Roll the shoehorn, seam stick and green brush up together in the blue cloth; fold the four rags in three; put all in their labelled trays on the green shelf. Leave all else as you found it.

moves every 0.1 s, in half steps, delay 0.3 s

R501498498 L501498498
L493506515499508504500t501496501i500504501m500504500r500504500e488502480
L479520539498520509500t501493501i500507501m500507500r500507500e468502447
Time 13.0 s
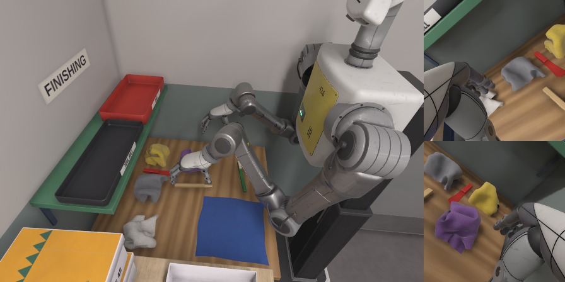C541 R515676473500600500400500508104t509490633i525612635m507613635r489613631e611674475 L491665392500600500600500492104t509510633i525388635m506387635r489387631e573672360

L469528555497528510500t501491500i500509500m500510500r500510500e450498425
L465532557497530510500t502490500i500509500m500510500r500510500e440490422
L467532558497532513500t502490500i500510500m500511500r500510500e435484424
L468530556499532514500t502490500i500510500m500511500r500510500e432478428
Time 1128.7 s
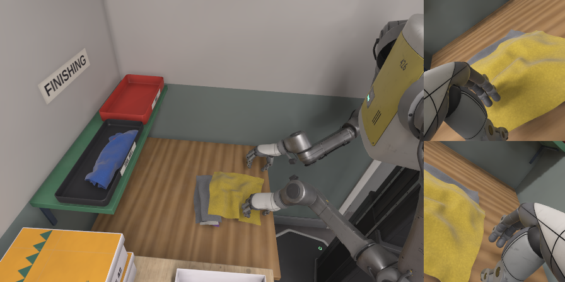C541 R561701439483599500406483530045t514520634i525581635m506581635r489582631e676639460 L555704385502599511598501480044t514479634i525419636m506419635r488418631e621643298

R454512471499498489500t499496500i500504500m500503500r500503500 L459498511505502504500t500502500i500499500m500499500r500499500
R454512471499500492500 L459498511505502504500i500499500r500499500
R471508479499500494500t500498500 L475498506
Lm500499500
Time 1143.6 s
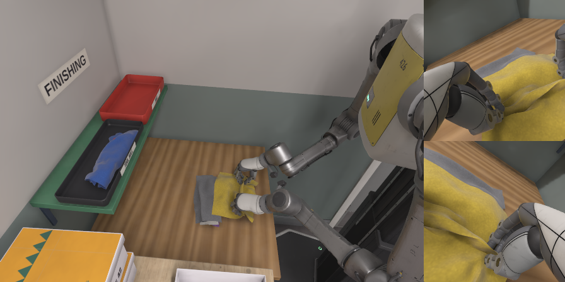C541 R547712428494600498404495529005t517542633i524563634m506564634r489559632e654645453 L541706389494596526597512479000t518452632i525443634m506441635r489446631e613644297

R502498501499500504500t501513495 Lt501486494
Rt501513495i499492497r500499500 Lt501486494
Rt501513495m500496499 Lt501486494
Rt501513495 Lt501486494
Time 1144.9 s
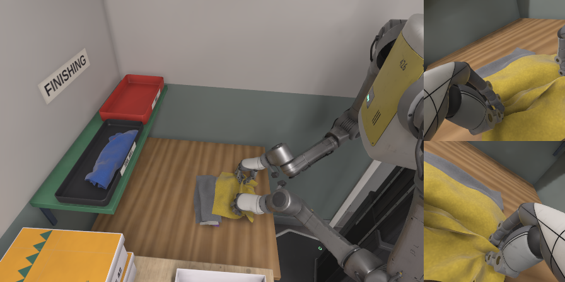C541 R547712428490599497405492529000t518546632i524560635m506561634r489557631e656645453 L541706389494596526597512478000t518452632i525443634m506441635r489446631e613644297

R500476500502502501500t501514494 L501486498t501486494e492498491
R498474499503502502500t501514494 L500484500t501486494
R498472499t501514495 L500482500500502503500t501486494
R497470500t501514495 L500480500t501486494
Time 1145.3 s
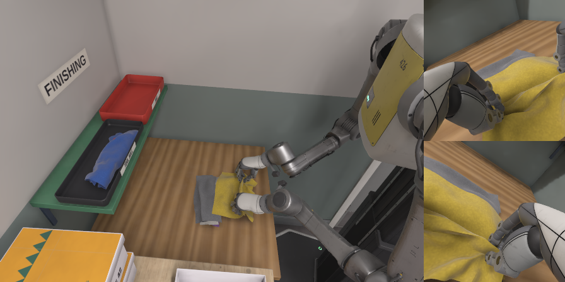C541 R547708428489599499405490529000t518546632i525560634m506560634r489557631e657645452 L541705389494596527597513478000t518452632i525443634m506441635r489446631e613643296

R496468502503502502500t501514494r500499500 L500476500502502501500t501486494
R494464501505502504500t501514494m500495498e496500505 L497474500503502502500t501486494
R492462501503502505500t501514494 L494470501505502504500t501486494
R488458503503502505500t501514494 L490464503505502504500t501486494
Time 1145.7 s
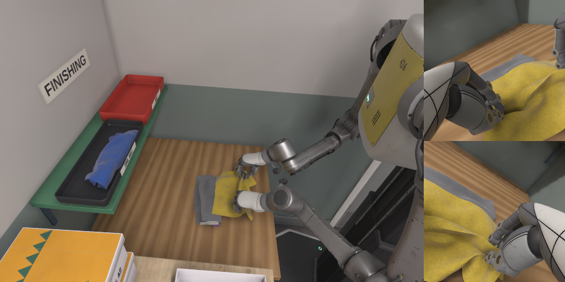C541 R546703428488599500405489530000t518547632i525560635m506560634r489557631e657645452 L540702389493596527596514477000t518452632i525443634m506441635r489446631e612643295

R486454504503502505500t501514494 L489456504502504504500t501486494
R482452506503502505500t501514494 L486454504502504504500t501486494e476498489
R481452508505502504500t501514494 L485452506505502504500t501486494e475498490
R481452508505502504500t501514494 L483452509505502504500t501486494
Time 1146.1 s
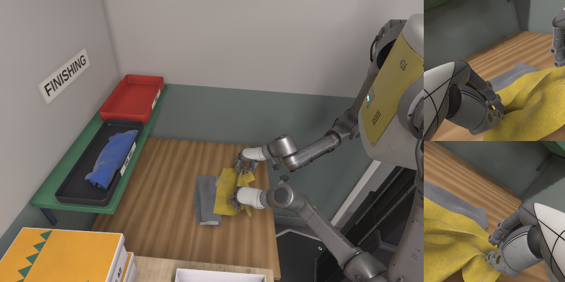C541 R544694428485599503406484531000t518547632i525560635m506560634r489556631e657645453 L538694390491595530596516476000t518452632i525443634m506441635r489446631e611643293

R483452509503502505500t501514494 L484454508502504504500t501486494
R483454509503502505500t501514494 L485456509502504504500t501486494
R480454510t501514494e475500509 L484456510502502504500t501486494
R480454510503502502500t501514494e471500510 L481456511503502502500t501486494
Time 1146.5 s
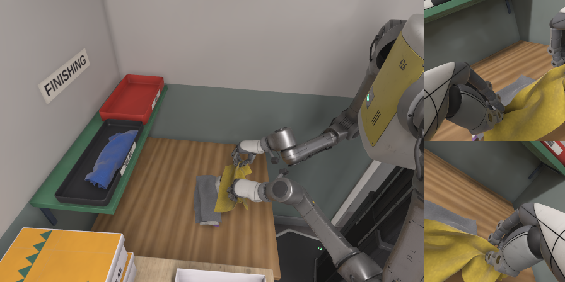C541 R539684430482598506407481532000t518547632i525560635m506560634r489556631e654646453 L535684391489594532595520474000t518452632i525443634m506441635r489446631e607642291

R480456512503502502500t501514494 L481456511503502502500t501486494
R477456513503502502500t501514494 L480456512502504504500t501486494
R477456513503504502500t501514494 L480454512502502504500t501486494
R476454514502504504500t501514494 L479456514502502504500t501486494e462498506
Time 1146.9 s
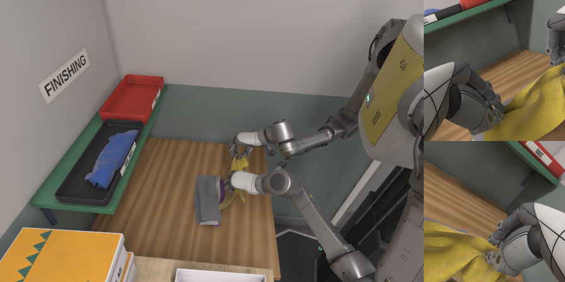C541 R536676432480598508408478533000t518547632i525560635m506560634r489556631e649646454 L531677393488593534594522473000t518452632i525443634m506441635r489446631e602642291

R476456517502502504500t501514494 L478456515503502502500t501486494
R475458519503502502500t501514494 L476456517503504502500t501486494
R478462515503502502500t501514494 L479460514503502502500t501486494
R488476509t501514494 L488476509t501486494
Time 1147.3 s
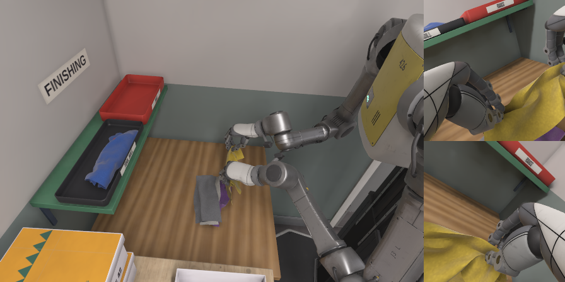C541 R530666436477597510410475535000t518547632i525560635m506560634r489556631e643646454 L526666396486592536592525471000t518452632i525443634m506441635r489446631e595642293

Rt501514494 Lt501486494
Rt501514494 Lt501486494
Rt501514494 L504498498t501486494
Rt501514494 Lt501486494
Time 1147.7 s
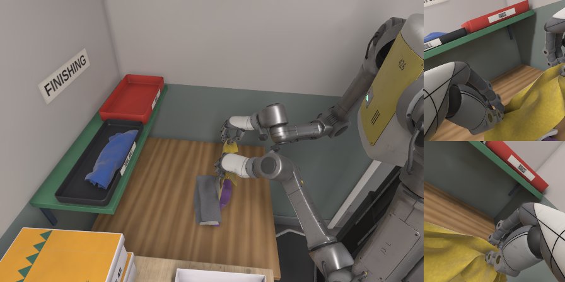C541 R525660438476596512410474535000t518547632i525560635m506560634r489556631e638645455 L522660399486592538592526470000t518452632i525443634m506441635r489446631e589642295

Rt501514494 Lt501486494
Rt501514494 Lt501486494
Rt501514494 Lt501486494
Rt501514494 Lt501486494
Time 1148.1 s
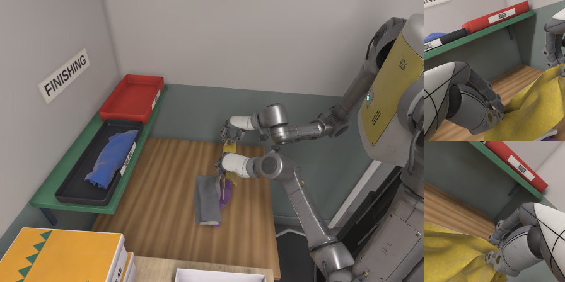C541 R526660438476596512410473535000t518547632i525560635m506560634r489556631e638645455 L522660399486592538592527471000t518452632i525443634m506441635r489446631e589642295

Rt501514494 Lt501486494
Rt501514494 Lt501486494
Rt501514494 Lt501486494
R493480499500502503500t501514494 L492480501500502503500t501486494
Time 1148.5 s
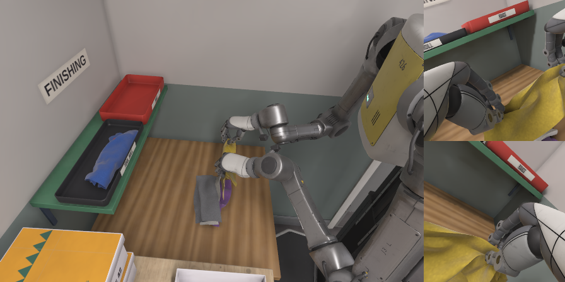C541 R526660438476596512410474535000t518547632i525560635m506560634r489556631e638645455 L522660399486592538592526471000t518452632i525443634m506441635r489446631e589642295

R479450501502504507500t501514494e463498501 L475448503501504508500t501486494
R465426503505504509500t501514494e443492508 L462424503503504510500t501486494
R459418503505504509500t501514494e426484529 L458416505503504510500t501486494
R458418505505504509500t501514494e424480529 L457418507501504511500t501486494
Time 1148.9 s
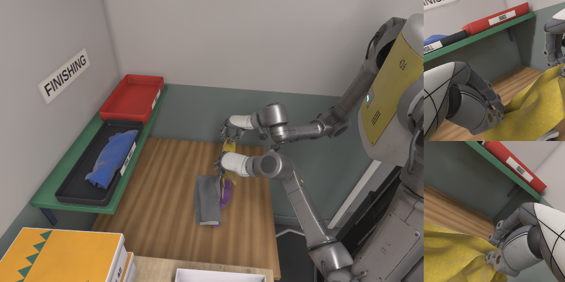C541 R525659438476596512411473535000t518547632i525560635m506560634r489556631e637645455 L522659399485591538591527470000t518452632i525443634m506441635r489446631e588642295

R458422508505506509500t501514494e428482514 L457420509501506511500t501486494
R457422509505506509500t501514494e429480505 L457420509501506511500t501486494
R457424507505504509500t501514494e423468526 L458424508503504512500t501486494
R454424507505504509500t501514494e424464529 L455426508503504512500t501486494
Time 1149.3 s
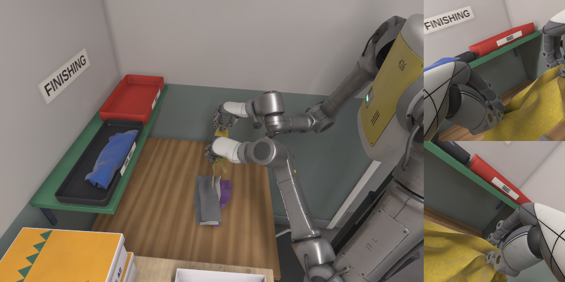C541 R515641440469594517414465537000t518547632i525560635m506560634r489556631e624643459 L511641400479589540588535467000t518452632i525443634m506441635r489446631e576639296

R451426510505504509500t501514494e426466516 L454430510503504510500t501486494
R449426513504504511500t501514494e432470502 L453432511503504510500t501486494
R447424512501504511500t501514494e435468502 L453432511501504511500t501486494
R445422515501502511500t501514494 L452430513501502511500t501486494
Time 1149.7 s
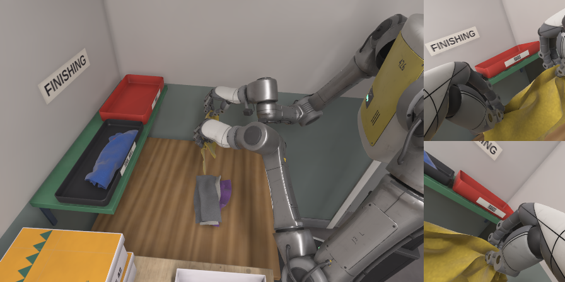C541 R505625441464591521418458539000t518547632i525560635m506560634r489556631e608637463 L501625402473587542583543465000t518452632i525443634m506441635r489446631e563635298

R441420520501502511500t501514494 L452428516503502510500t501486494
R440420524501502511500t501514494 L452430518503502510500t501486494e438460520
R439422526503504512500t501514494 L451432520501502508500t501486494
R438426527503504512500t501514494 L448434520501502508500t501486494
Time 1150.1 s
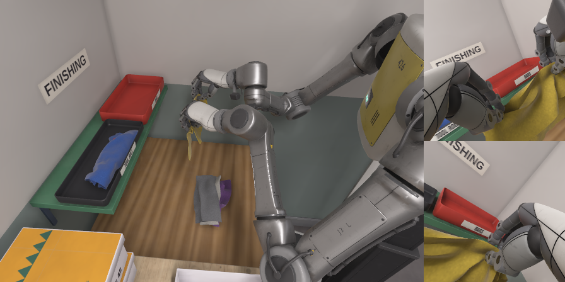C541 R493610444458588524422452540000t518547632i525560635m506560634r489556631e594630463 L490611405468584543579548464000t518452632i525443634m506441635r489446631e550628301

R436432529500502513500t501514494e452452513 L448436520501502511500t501486494
R439444529500502513500t501514494e459454516 L450442522501502511500t501486494
R444454529503502512500t501514494 L451448523503502510500t501486494
R445466531503502512500t501514494 L451456523503502510500t501486494
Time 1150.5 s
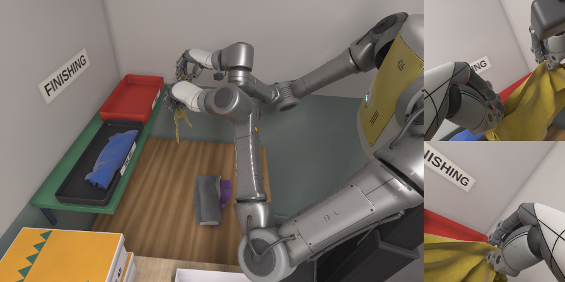C541 R480596449453584526426446541000t518547632i525560635m506560634r489556631e581621464 L480599409465582544576553463000t518452632i525443634m506441635r489446631e537620305

R448476530501500511500t501514494 L453464524503502510500t501486494
R449482529500500510500t501514494 L453470524501500511500t501486494
R451484533500500510500t501514494 L452476526500500510500t501486494
R453486534500500510500t501514494 L451482527501500508500t501487494
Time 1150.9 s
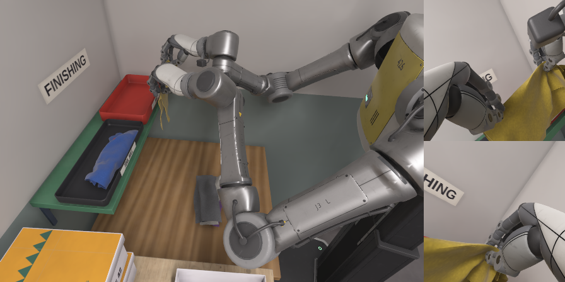C541 R465585456446580527432440542000t518547632i525560635m506560634r489556631e574612466 L467588414460579546571559462000t518452632i525443634m506441635r489446631e529612310

R454490532501500508500t501514494 L451484530501500508500t501487494
R454490532503500510500t501514494e483474512 L452484531503500510500t501487494e482480532
R457492532503500510500t501514494 L452486531503500510500t501487494
R460494532500500510500t501514494 L455488531501500508500t501487494
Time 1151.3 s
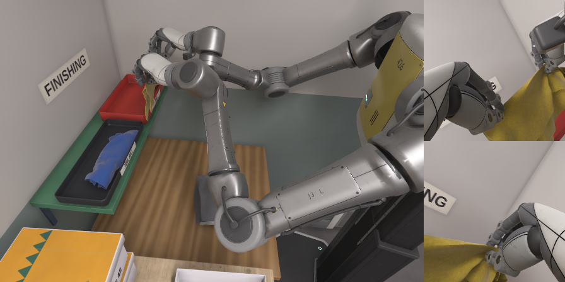C541 R454582462442577527436436542000t518547632i525560635m506560634r489556631e570607467 L456583419455576546568563462000t518452632i525443634m506441635r489446631e525608316

R462496531500498510500t501514494 L457490532501500508500t501487494
R464500530501498508500t501514494 L458494531501500508500t501487494
R464504530501500508500t501514494 L459496529503500510500t501487494
R462510529t501514494 L462500529501500508500t501487494
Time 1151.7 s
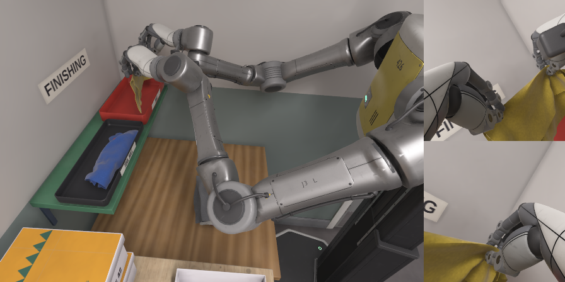C541 R444581469437573528440432542000t518547632i525560635m506560634r489556631e566602469 L445580426451574547564567462000t518452632i525443634m506441635r489446631e521603322

R459516529501500506500t501514494 L462504529502498507500t501487494
R459520529501500508500t501514494 L461508527502498507500t501487494
R462524529501500508500t501514494 L459514529501500508500t501487494
R467522525t501514494 L461518527t501487494
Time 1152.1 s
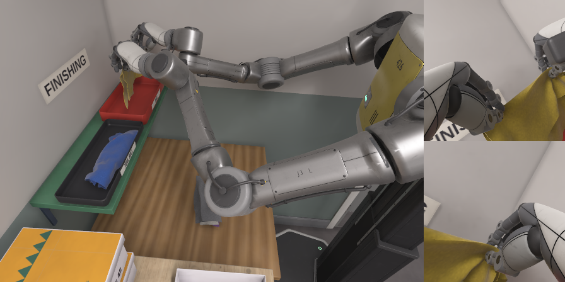C541 R435582475434570528442429541000t518547632i525560635m506560634r489556631e564598468 L436580432447571547560570462000t518452632i525443634m506441635r489446631e519601330

R473522522501498506500t501514494 L462522526501500506500t501487495m500506498
R480518515501498508500t501514494 L467520525502500507500t501487495
R489514511501500508500t501514494 L473522522501500508500t501486494
R496506505t501514494 L479518517t501486494i498509496
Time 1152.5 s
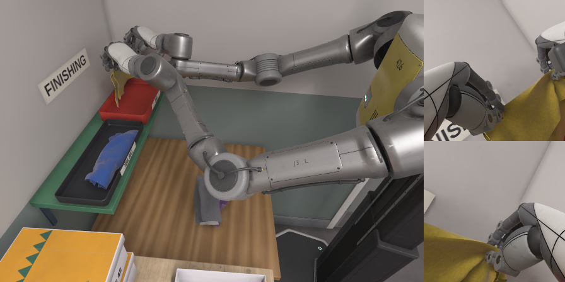C541 R426586481432567529445427541000t518547632i525560635m506560634r489556631e560594466 L426583438444568547557573462000t518452632i525443634m506441635r489446631e519599338

R502500501t501514494 L487512510501498506500t501486494
Rt501514494 L496506505501498506500t501486494
R506498499t501514494 Lt501486494
Rt501514494 Lt501486494
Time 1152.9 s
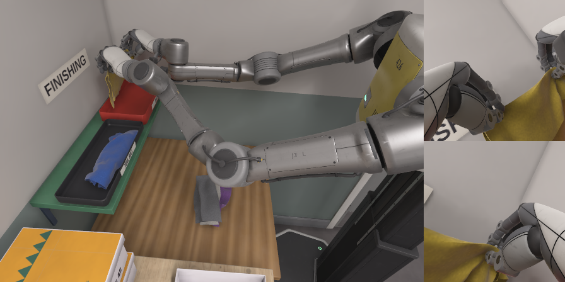C541 R423589483429564529449424540000t518547632i525560635m506560634r489556631e559592465 L420587443442566548554575463000t518452632i525443634m506441635r489446631e521598347

Rt501514494 Lt501486494
Rt501514494 Lt501486494
Rt501514494 Lt501486494
Rt501514494 Lt501486494
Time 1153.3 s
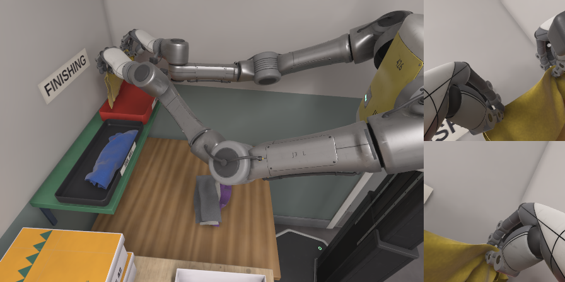C541 R423589483429564529449424540000t518547632i525560635m506560634r489556631e559592465 L420588443440564547553576463000t518452632i525443634m506441635r489446631e522599349

Rt501514494 Lt501486494
Rt501514494 Lt501486494
Rt501514494 Lt501486494
Rt501514494 Lt501486494
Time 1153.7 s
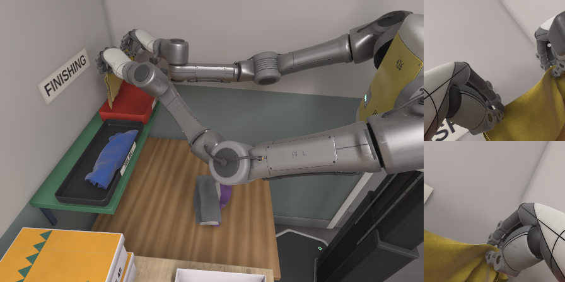C541 R423589483429564529449424540000t518547632i525560635m506560634r489556631e559592465 L419588443440564547553576463000t518452632i525443634m506441635r489446631e522599349

Rt501514494 Lt501486494
Rt501514494 Lt501486494
R508494496t501514494 L504496498t501486494
R510494497t501514494 L505494497t501486494
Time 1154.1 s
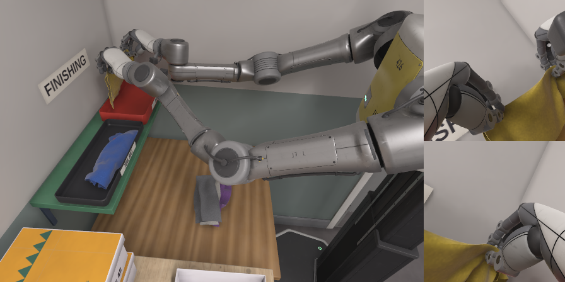C541 R423589483429564529449424540000t518547632i525560635m506560634r489556631e559592465 L419588443440564547553576463000t518452632i525443634m506441635r489446631e522599349

Rt501514494 Lt501486494
Rt501514494 Lt501486494
R504496498t501514494 Lt501486494
Rt501514494 Lt501486494
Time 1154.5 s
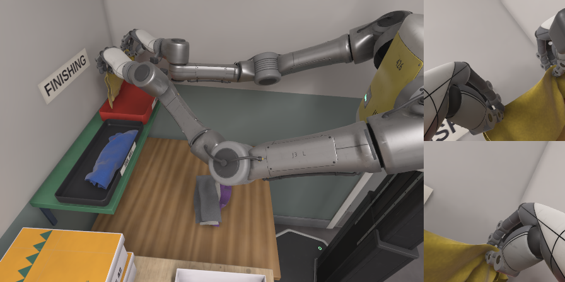C541 R423589483429564529449424540000t518547632i525560635m506560634r489556631e559593466 L420588443440564547553576463000t518452632i525443634m506441635r489446631e522599349

Rt501514494 Lt501486494
Rt501514494 Lt501486494
Rt501514494 Lt501486494
Rt501514494 Lt501486494
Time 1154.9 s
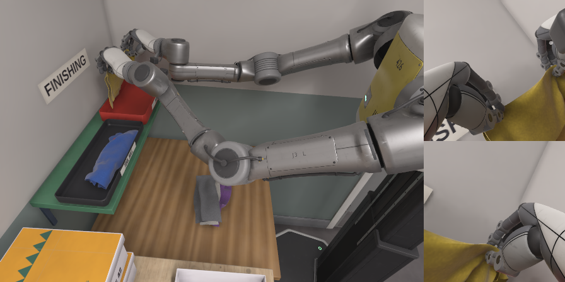C541 R424589483429564529449424540000t518547632i525560635m506560634r489556631e559593466 L420588443440564547553576463000t518452632i525443634m506441635r489446631e522599349

Rt501514494 Lt501486494
Rt501514494 Lt501486494
R504502498t501514494 L504502498t501486494
R504510495500500497500t501514494 L502512497500500497500t501486494
R504516495499500494500t501514494 L502518497499500494500t501486494
R504518495501500493500t501514494 L504518495501500493500t501486494
R505518497501500493500t501514494 L504518495501500493500t501486494e494490498
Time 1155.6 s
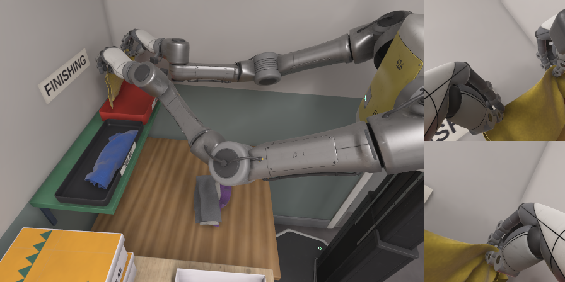C541 R424589483429564529449424540000t518547632i525560635m506560634r489556631e559593466 L420588443440564547553576463000t518452632i525443634m506441635r489446631e522599349

R507516498498500493500t501514494 L505518497499500494500t501486494e494492498
R508514499498500493500t501514494e496492499 L505516497498500493500t501486494e494492501
R510514497499500492500t501514494 L508516499499500492500t501486494
R513512500500500490500t501514494 L510512497500500490500t501486494
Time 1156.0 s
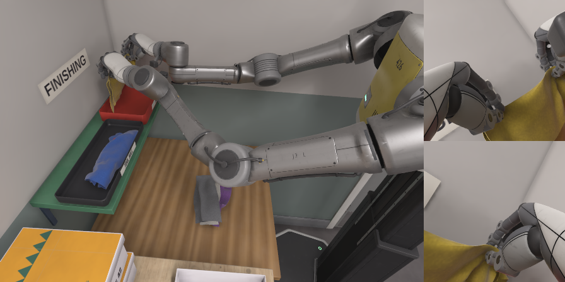C541 R424593482432567529445427540000t518547632i525560635m506560634r489556631e559593464 L420593443443567548556574463000t518452632i525443634m506441635r489446631e522599348

R515512497499500492500t501514494 L515512497500500490500t501486494
R520512498499500492500t501514494 L518512496497500490500t501486494
R521512496500500490500t501514494 L520512498497502490500t501486494
R522510497500500490500t501514494 L521512496499500492500t501486494
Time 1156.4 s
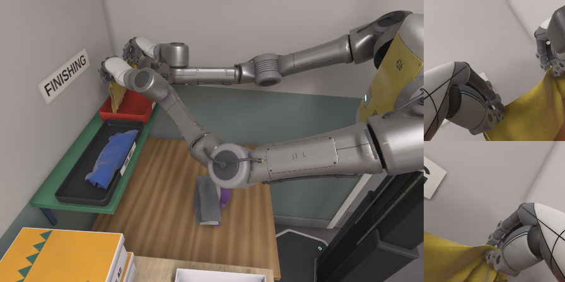C541 R425597482436571528441431541000t518547632i525560635m506560634r489556631e560594465 L421597443447570547561570463000t518452632i525443634m506441635r489446631e521599347

R521512496497500490500t501514494 L522514497500500490500t501486494
R521514499497500490500t501514494 L521516499499500489500t501486494
R520516498499500489500t501514494 L520516498499500489500t501486494
R522518497500500487500t501514494 L522518497499500489500t501486494
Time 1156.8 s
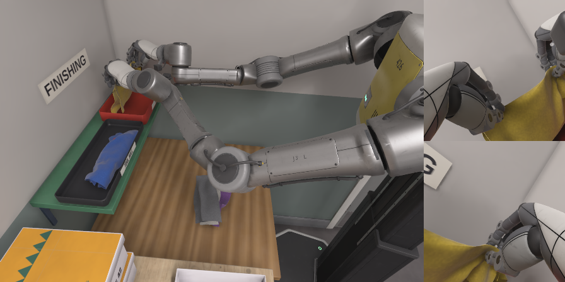C541 R429600482440575528436435541000t518547632i525560635m506560634r489556631e562596466 L424600442452574547565566462000t518452632i525443634m506441635r489446631e521600344

R524520496499500489500t501514494 L525520497499500489500t501486494
R525520497499500489500t501514494 L525520497499500489500t501486494
R525522497499500489500t501514494 L525522497499500489500t501486494
R525522497500502490500t501514494 L525522497499502489500t501486494
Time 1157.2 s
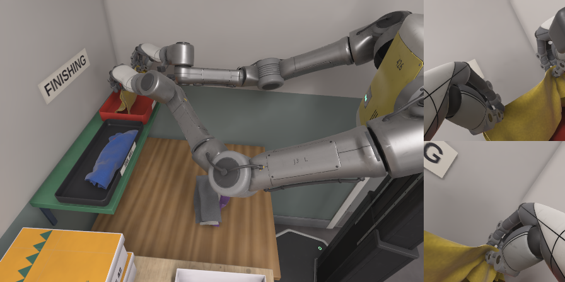C541 R433605481447580527431441542000t518547632i525560635m506560634r489556631e563599467 L429604442458578546570560462000t518452632i525443634m506441635r489446631e522602342

R525522497499500489500t501514494 L524522499499502489500t501486494
R522518497500500487500t501514494 L522520497499500489500t501486494
R520514498500500487500t501514494 L520516498499500489500t501486494
R514512498499500489500t501514494 L515512497499500489500t501486494
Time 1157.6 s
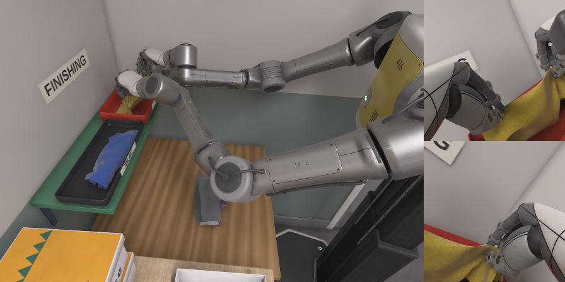C541 R438610481453584526427446542000t518547632i525560635m506560634r489556631e566602467 L434609441465582546575554461000t518452632i525443634m506441635r489446631e523604340

R511508499499500489500t501514494 L510506497499500489500t501486494
R507502498499500492500t501514494 L507502498499500492500t501486494
Rt501514494 Lt501486494
Rt501514494 Lt501486494
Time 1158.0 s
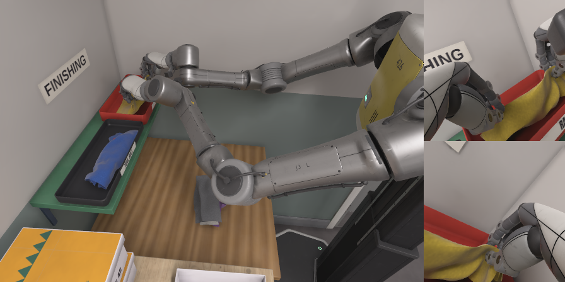C541 R441613481459588526423452542000t518547632i525560635m506560634r489556631e567603468 L437613441470584545578549461000t518452632i525443634m506441635r489446631e524605339

Rt501514494 Lt501486494
Rt501514494 Lt501486494
Rt501514494 Lt501486494
Rt501514494 Lt501486494
Rt501514494 Lt501486494
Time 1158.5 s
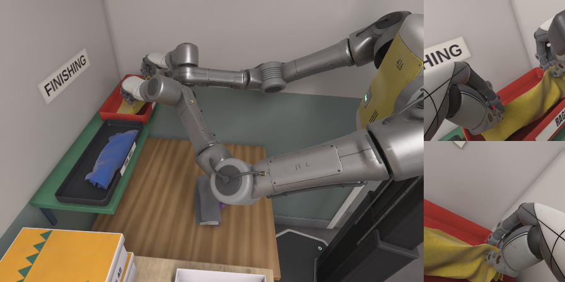C541 R442615480464590525421456543000t518547632i525560635m506560634r489556631e566602468 L438614441474586545580545461000t518452632i525443634m506441635r489446631e523604339

R503498500t501514494 Lt501486494
R502498501t501514494 Lt501486494
Rt501514494 L503498500t501486494
Rt501514494 Lt501486494
Rt501514494 Lt501486494
Rt501514494 Lt501486494
Rt501514494 Lt501486494
Rt501514494 Lt501486494
Rt501514494 Lt501486494
Rt501514494 Lt501486494
Rt501514494 Lt501486494
Rt501514494 Lt501486494
Rt501514494 Lt501486494
Rt501514494 Lt501486494
Rt501514494 Lt501486494
Rt501514494 Lt501486494
Rt501514494 Lt501486494
Rt501514494 Lt501486494
Rt501514494 Lt501486494
Rt501514494 Lt501486494
Rt501514494 Lt501486494
Rt501514494 Lt501486494
Rt501514494 Lt501486494
Rt501514494 Lt501486494
Rt501514494 Lt501486494
Rt501514494 Lt501486494
Rt501514494 Lt501486494
Rt501514494 Lt501486494
Rt501514494 Lt501486494
Rt501514494 Lt501486494
Rt501514494 Lt501486494
Rt501514494 Lt501486494
Rt501514494 Lt501486494
Rt501514494 Lt501486494
Rt501514494 Lt501486494
Rt501514494 Lt501486494
Rt501514494 Lt501486494
Rt501514494 Lt501486494
Rt501514494 Lt501486494
Rt501514494 Lt501486494
Rt501514494 Lt501486494
Rt501514494 Lt501486494
Rt501514494 Lt501486494
Rt501514494 Lt501486494
Rt501514494 Lt501486494
Rt501514494 Lt501486494
Rt501514494 Lt501486494
Rt501514494 Lt501486494
Rt501514494 Lt501486494
Rt501514494 Lt501486494
Rt501514494 Lt501486494
Rt501514494 Lt501486494
Rt501514494 Lt501486494
Rt501514494 Lt501486494
Rt501514494 Lt501486494
Rt501514494 Lt501486494
Rt501514494 Lt501486494
Rt501514494 Lt501486494
Rt501514494 Lt501486494
Rt501514494 Lt501486494
Rt501514494 Lt501486494
Rt501514494 Lt501486494
Rt501514494 Lt501486494
Rt501514494 Lt501486494
Rt501514494 Lt501486494
Rt501514494 Lt501486494
Rt501514494 Lt501486494
Rt501514494 Lt501486494
Rt501514494 Lt501486494
Rt501514494 Lt501486494
Rt501514494 Lt501486494
Rt501514494 Lt501486494
Rt501514494 Lt501486494
Rt501514494 Lt501486494
Rt501514494 Lt501486494
Rt501514494 Lt501486494
Rt501514494 Lt501486494
Rt501514494 Lt501486494
Rt501514494 Lt501486494
Rt501514494 Lt501486494
Rt501514494 Lt501486494
Rt501514494 Lt501486494
Rt501514494 Lt501486494
Rt501514494 Lt501486494
Rt501514494 Lt501486494
Rt501514494 Lt501486494
Rt501514494 Lt501486494
Rt501514494 Lt501486494
Rt501514494 Lt501486494
Rt501514494 Lt501486494
Rt501514494 Lt501486494
Rt501514494 Lt501486494
Rt501514494 L501498498t501486494
R496498499t501514494 L496498499t501486494
R490500500500500503500t501514494 L490500500500500503500t501486494
R486500499t501514494 L484500500t501486494
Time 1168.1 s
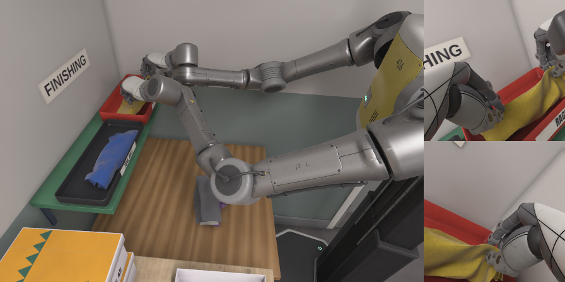C541 R442615481464590525421456543000t518547632i525560635m506560634r489556631e566602468 L438614441474586545580545461000t518452632i525443634m506441635r489446631e523604339

R487502500502500504500t501514494 L484502500502500504500t501486494
R486502502501500506500t501514494 L486502502501500506500t501486494
R487502500t501514494 L487504500t501486494
R487500500499500504500t501514494 L487502500500500503500t501486494
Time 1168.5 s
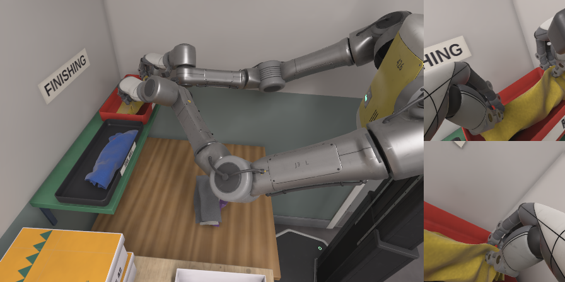C541 R439615481463589526422455543000t518547632i525560635m506560634r489556631e565601467 L435615441474585545580546461000t518452632i525443634m506441635r489446631e523603340

R487502500502500504500t501514494 L487504500502500504500t501486494
R487506500502500504500t501514494 L487504500t501486494
R487506500t501514494 L487506500499498504500t501486494
R487506500500500503500t501514494 L487506500t501486494
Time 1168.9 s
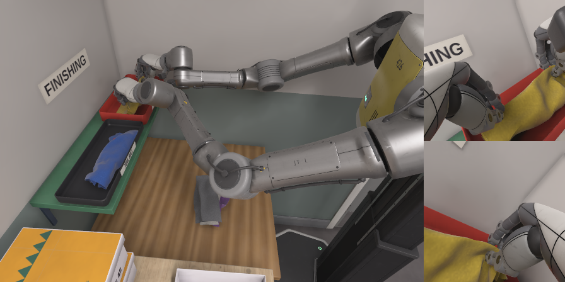C541 R436616481460588526423453543000t518547632i525560635m506560634r489556631e563599465 L432616442472585545579547461000t518452632i525443634m506441635r489446631e522602342

R487506500t501514494 L487508500500500503500t501486494
R489508501500500503500t501514494 L486508499t501486494
R489510501499500504500t501514494 L487510500500500503500t501486494
R490508500t501514494 L490508500500500503500t501486494
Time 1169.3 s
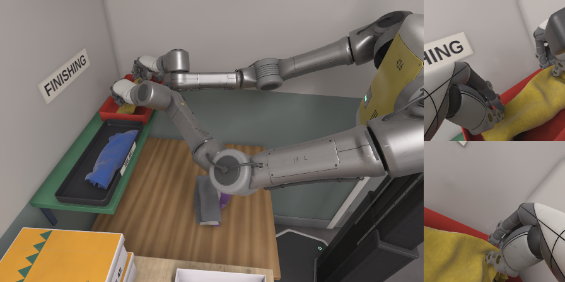C541 R432618481459587526424451542000t518547632i525560635m506560634r489556631e561597463 L429617442469584545578549461000t518452632i525443634m506441635r489446631e522602344

R493508499500500503500t501514494 L493510499500500503500t501486494
R496508499t501514494 L494510501t501486494
R496508499t501514494 L494510501t501486494
R497508500500500500500t501514494 L494508498t501486494
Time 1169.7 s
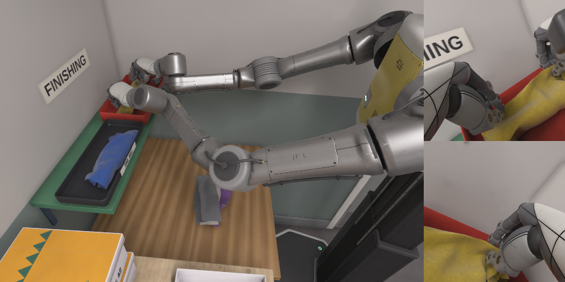C541 R428620482457586526425450542000t518547632i525560635m506560634r489556631e558594460 L425620442468583545577551461000t518452632i525443634m506441635r489446631e522601346

R498508499t501514494 L496510499501500498500t501486494
R501508498500500497500t501514494 L498508499t501486494
R501504498t501514494 L500504500t501486494
Rt501514494 L501500498498500499500t501486494
